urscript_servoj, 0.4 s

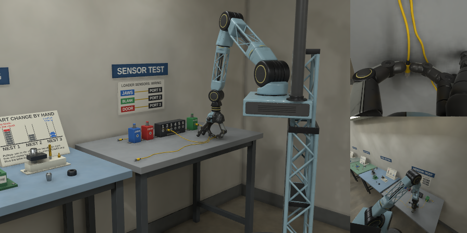R joints 52 50 6 124 -36 7 10, 409 -369 856, 1 0 -100, 92 -38 1, 5, tips 0 -17 157, 30 116 164, 0 11 158, -30 116 164. Torso joints 655. Base. Camera 3 1891 1397, 28 -94 -17, -96 -29 0
servoj([0.9071, 0.8703, 0.1030, 2.1584, -0.6215, 0.1301, 0.1689])
rq_move(247)
set_thumb([0.000, -0.017, 0.157])
set_index([0.030, 0.116, 0.164])
set_middle([0.000, 0.011, 0.158])
set_ring([-0.030, 0.116, 0.164])
set_torso([0.655])
set_base([0.000, 0.000, 0.0000])

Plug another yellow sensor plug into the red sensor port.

servoj([0.9320, 0.8305, 0.1314, 2.1730, -0.6135, 0.1665, 0.1561])
rq_move(255)
set_thumb([0.000, 0.001, 0.146])
set_index([0.030, 0.103, 0.173])
set_middle([0.000, -0.016, 0.140])
set_ring([-0.030, 0.103, 0.173])
set_base([0.000, 0.000, 0.0001])
